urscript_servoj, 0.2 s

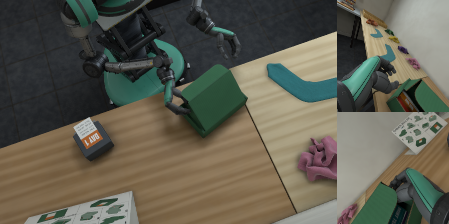R joints 29 13 -37 108 -43 -71 140, 624 -101 925, 92 31 -25, 32 -95 -1, 0, tips 16 37 124, 21 51 125, 4 51 125, -12 49 121, -27 59 109. L joints 17 33 -26 132 -22 -72 130, 554 180 937, 84 -40 -36, -43 -90 0, 23, tips 15 -28 124, 21 -65 125, 4 -66 125, -13 -66 122, -27 -68 109. Torso joints 200. Base. Camera 991 -397 2180, -30 17 -94, 61 79 -5
servoj([0.5084, 0.2192, -0.6446, 1.8885, -0.7564, -1.2450, 2.4446]) # right
rq_move(255) # right
set_thumb([0.016, 0.037, 0.124]) # right
set_index([0.021, 0.051, 0.125]) # right
set_middle([0.004, 0.051, 0.125]) # right
set_ring([-0.012, 0.049, 0.121]) # right
set_little([-0.027, 0.059, 0.109]) # right
servoj([0.2946, 0.5778, -0.4559, 2.2978, -0.3923, -1.2645, 2.2776]) # left
rq_move(193) # left
set_thumb([0.015, -0.028, 0.124]) # left
set_index([0.021, -0.065, 0.125]) # left
set_middle([0.004, -0.066, 0.125]) # left
set_ring([-0.013, -0.066, 0.122]) # left
set_little([-0.027, -0.068, 0.109]) # left
set_torso([0.200])
set_base([0.000, 0.000, 0.0000])

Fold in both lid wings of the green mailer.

servoj([0.5099, 0.2166, -0.6439, 1.8803, -0.7513, -1.2478, 2.4418]) # right
set_thumb([0.012, 0.052, 0.118]) # right
set_index([0.021, 0.047, 0.123]) # right
set_middle([0.005, 0.046, 0.123]) # right
set_ring([-0.011, 0.046, 0.119]) # right
set_little([-0.028, 0.059, 0.109]) # right
servoj([0.3544, 0.6034, -0.4374, 2.3098, -0.2587, -1.3009, 2.1716]) # left
rq_move(153) # left
set_thumb([0.015, -0.018, 0.124]) # left
set_index([0.021, -0.075, 0.125]) # left
set_middle([0.004, -0.076, 0.125]) # left
set_ring([-0.013, -0.076, 0.122]) # left
set_little([-0.027, -0.077, 0.109]) # left
set_base([0.000, 0.000, -0.0001])
